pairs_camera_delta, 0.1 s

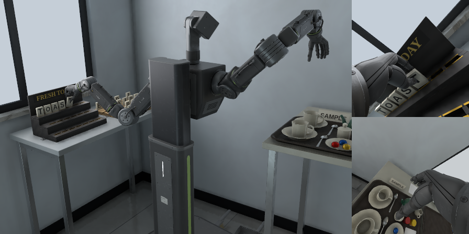R 609 -261 1635, 3 95 32, 70 -24 67, 81, tips 13 -10 103, 18 89 104, 3 90 105, -11 90 102, -24 88 86. L -613 -106 2156, -43 78 45, 72 60 -35, 6, tips 12 -29 104, 20 -47 105, 5 -47 105, -9 -36 47, -18 -35 43. Base. Camera 713, -3 -95 -32

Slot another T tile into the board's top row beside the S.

R: position x=+0 y=+0 z=+0 rotation rx=+0.0 ry=+0.0 rz=+0.1 | L: position x=-2 y=+7 z=+3 rotation rx=+1.5 ry=+1.1 rz=-1.9 grip=-6 thumb thumb_x=+2 thumb_y=-16 thumb_z=-6 index index_x=-1 index_y=+7 index_z=-3 middle middle_x=+0 middle_y=+6 middle_z=-2 ring ring_x=+0 ring_y=+0 ring_z=+0 little little_x=+0 little_y=+0 little_z=+0 | base forward=+0 left=+0 turn_left=+0.0
